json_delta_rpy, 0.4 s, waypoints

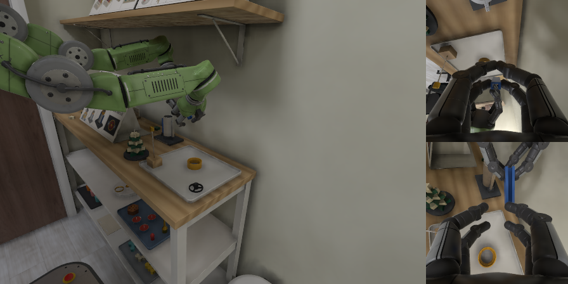R 560 -164 168, 41 63 -66, 91 -36 22, 25, tips 18 -21 147, 18 20 147, -18 20 147, -18 -20 146. L 614 -83 183, -4 -50 -86, 95 -27 11, 0, tips 18 4 145, 18 -6 145, -18 -15 146, -18 12 146. Base. Camera 19 -691 403, 74 54 -40, 61 -79 7

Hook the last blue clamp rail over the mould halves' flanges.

{"right": {"position": {"x": -28.8, "y": 22.0, "z": 12.0}, "rotation": {"roll": -11.8, "pitch": 9.1, "yaw": 1.0}, "thumb": {"thumb_x": 0.0, "thumb_y": -0.1, "thumb_z": 0.0}, "index": {"index_x": 0.0, "index_y": -0.5, "index_z": 0.1}, "middle": {"middle_x": 0.0, "middle_y": 0.8, "middle_z": -0.3}, "ring": {"ring_x": 0.0, "ring_y": 0.1, "ring_z": 0.0}}, "left": {"position": {"x": 0.1, "y": 1.9, "z": 0.8}, "rotation": {"roll": 2.8, "pitch": 8.0, "yaw": 14.8}, "thumb": {"thumb_x": 0.0, "thumb_y": -17.4, "thumb_z": -10.7}, "index": {"index_x": 0.0, "index_y": 27.3, "index_z": -17.4}, "middle": {"middle_x": 0.0, "middle_y": 29.3, "middle_z": -15.7}, "ring": {"ring_x": 0.0, "ring_y": -29.5, "ring_z": -16.8}}, "base": {"forward": -0.2, "left": 0.1, "turn_left": 0.0}}
